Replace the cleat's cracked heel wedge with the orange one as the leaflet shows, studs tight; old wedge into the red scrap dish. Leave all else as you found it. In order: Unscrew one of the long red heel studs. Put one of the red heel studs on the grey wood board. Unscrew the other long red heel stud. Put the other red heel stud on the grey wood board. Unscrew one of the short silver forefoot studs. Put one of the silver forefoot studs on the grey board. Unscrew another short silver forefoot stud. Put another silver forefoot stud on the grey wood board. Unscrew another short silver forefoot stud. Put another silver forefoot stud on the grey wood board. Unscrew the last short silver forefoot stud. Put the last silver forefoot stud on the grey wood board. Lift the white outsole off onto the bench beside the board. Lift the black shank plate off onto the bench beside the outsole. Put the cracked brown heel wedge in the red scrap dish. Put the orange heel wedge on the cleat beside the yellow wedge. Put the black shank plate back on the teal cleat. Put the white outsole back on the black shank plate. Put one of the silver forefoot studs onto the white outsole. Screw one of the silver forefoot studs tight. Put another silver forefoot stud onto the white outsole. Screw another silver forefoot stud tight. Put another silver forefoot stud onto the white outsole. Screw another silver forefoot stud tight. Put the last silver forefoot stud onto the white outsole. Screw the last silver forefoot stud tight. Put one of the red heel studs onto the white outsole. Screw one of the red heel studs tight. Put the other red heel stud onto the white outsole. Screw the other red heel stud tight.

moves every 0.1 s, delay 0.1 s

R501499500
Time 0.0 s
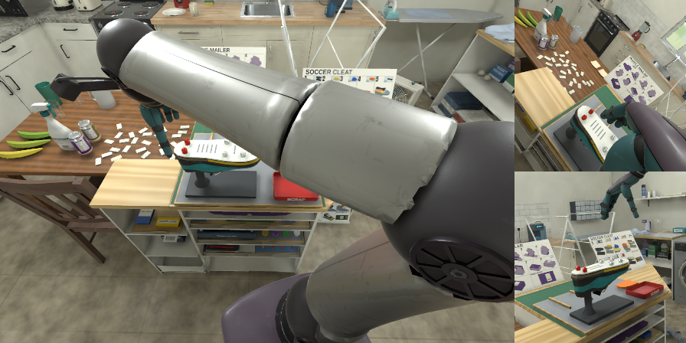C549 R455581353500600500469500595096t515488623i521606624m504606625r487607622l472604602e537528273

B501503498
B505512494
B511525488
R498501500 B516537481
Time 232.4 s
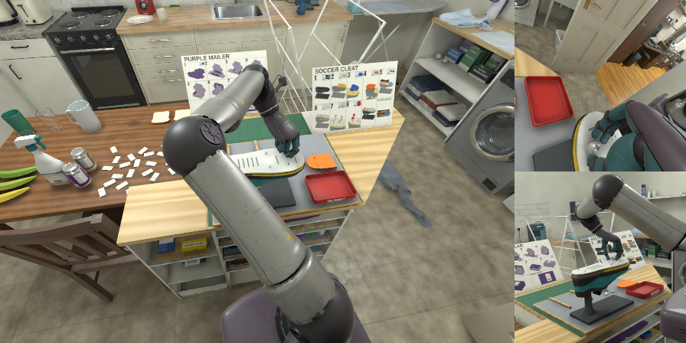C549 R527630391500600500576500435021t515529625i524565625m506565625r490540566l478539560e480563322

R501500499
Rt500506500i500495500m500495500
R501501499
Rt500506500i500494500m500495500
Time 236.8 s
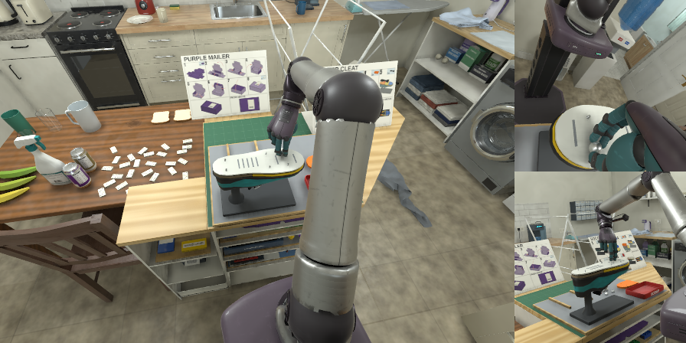C549 R526630390499600500455500410010t514533625i524557625m506558625r490543556l478542551e540551333

hold
Rt502513496
R501499499
R501497499
R501496499
R501490499500503500500t502512497m500496498
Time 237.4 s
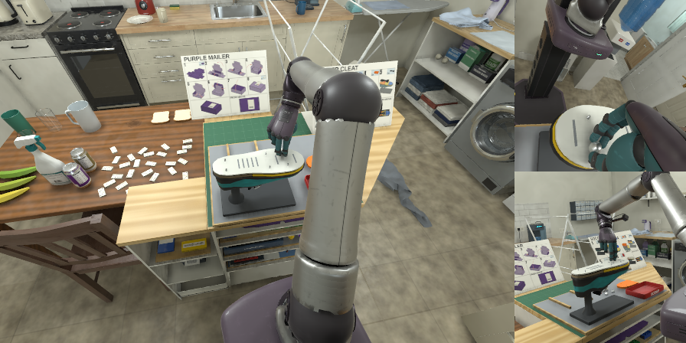C549 R526630391500600500456500410010t514533625i524558626m506558625r490543556l478542551e540552334

R502484499500508500500t502509498i499495498m500497499
R507480504500519500500
R514480510500532500500i499494498e507496494
R523485520500545500500l500499501
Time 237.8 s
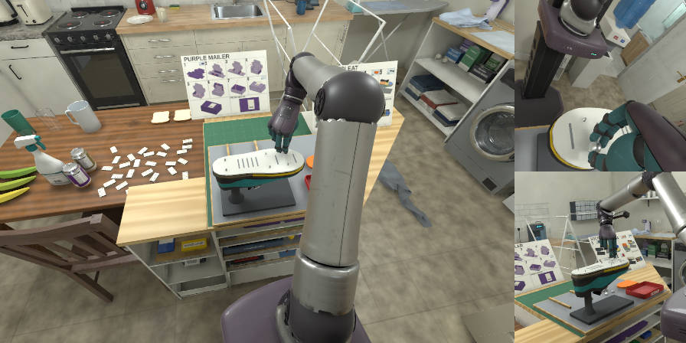C549 R527626391500600500449500414010t515533625i524558626m506558625r490543556l478542551e540550332

R531491527500554500500
R536505532500560501500
R538520533500561501500t501510497i498493498m500496498
R531542527500549501500t501512497m500495498
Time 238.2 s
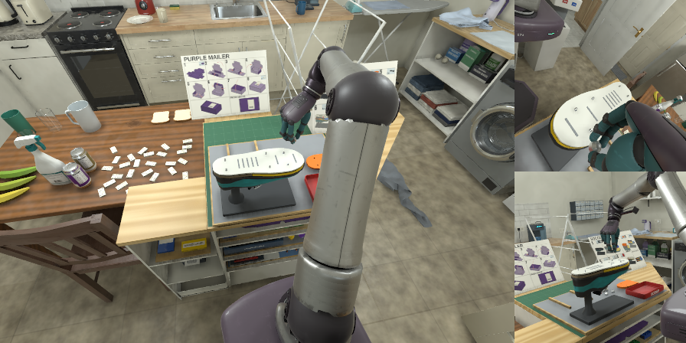C549 R535623399500600500411500454010t515533625i525558626m506558626r490543556l478541551e545550331

R521562517500533500500t501512496i498492497l500500499
R510578508
R504586503e508526524
R501587500501502500500e507531527
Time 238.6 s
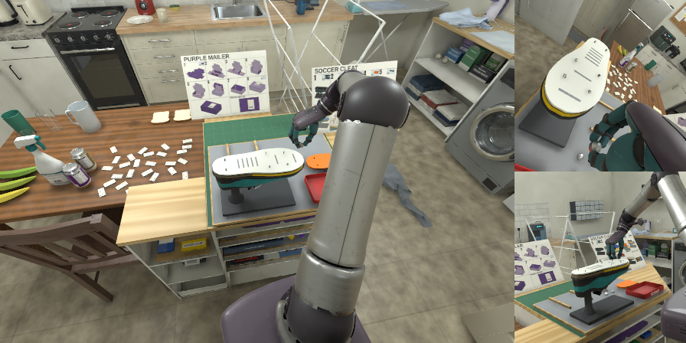C549 R543639406499600499400499497010t515533625i524558626m506558625r490543556l478541551e550554334

R500585498
R499575497
R499562498
R499545498
